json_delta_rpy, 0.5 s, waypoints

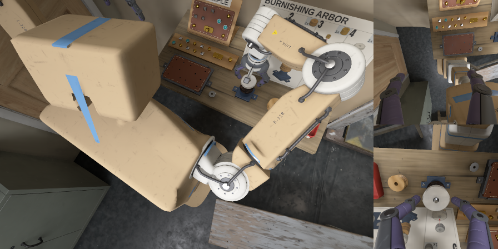R 395 -176 124, 0 0 -100, -6 100 0, 64, tips 0 -40 146, 0 40 147. L 309 269 359, 0 0 -100, 0 -100 0, 126, tips 0 75 146, 0 -74 147. Base. Camera -3 -258 848, 16 26 -95, 53 -84 -14

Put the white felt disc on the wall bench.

{"right": {"position": {"x": -0.3, "y": 0.1, "z": -2.1}, "rotation": {"roll": -0.1, "pitch": -0.2, "yaw": 0.0}, "grip": 0.30, "thumb": {"thumb_x": 0.0, "thumb_y": 12.0, "thumb_z": -1.8}, "index": {"index_x": 0.0, "index_y": -15.0, "index_z": -1.8}}, "left": {"position": {"x": -0.1, "y": 0.0, "z": 0.0}}, "base": {"forward": 0.2, "left": -0.2, "turn_left": 0.0}}
